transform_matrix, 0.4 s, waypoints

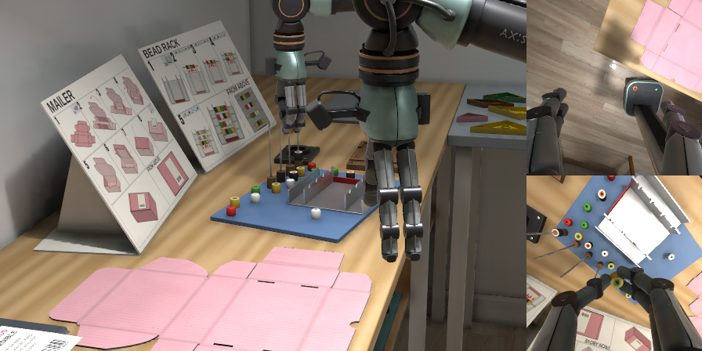R 411 -431 150, 1 -1 -100, -25 97 -1, 7, tips 0 -12 145, 12 11 147, -12 13 146. L 396 363 261, 0 0 -100, 0 -100 0, 126, tips 0 75 145, 12 -74 147, -12 -74 147. Base. Camera 586 1206 599, -7 -95 -32, -100 8 -2
right matrix: -0.967 -0.254 0.010 0.411 -0.254 0.967 -0.006 -0.431 -0.008 -0.008 -1.000 0.150; gripper: 0.007; thumb: 0.000 -0.012 0.145; index: 0.012 0.011 0.147; middle: -0.012 0.013 0.146
left matrix: 1.000 0.000 -0.002 0.396 0.000 -1.000 -0.002 0.363 -0.002 0.002 -1.000 0.261; gripper: 0.126; thumb: 0.000 0.075 0.145; index: 0.012 -0.074 0.147; middle: -0.012 -0.074 0.147
base: 0.000 0.000 0.000

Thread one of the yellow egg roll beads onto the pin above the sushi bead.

right matrix: -0.952 -0.307 0.005 0.384 -0.307 0.952 -0.002 -0.519 -0.004 -0.003 -1.000 0.180; gripper: 0.000; thumb: 0.000 -0.004 0.141; index: 0.012 0.006 0.144; middle: -0.012 0.007 0.144
left matrix: 1.000 0.000 -0.001 0.396 0.000 -1.000 -0.001 0.363 -0.001 0.001 -1.000 0.262
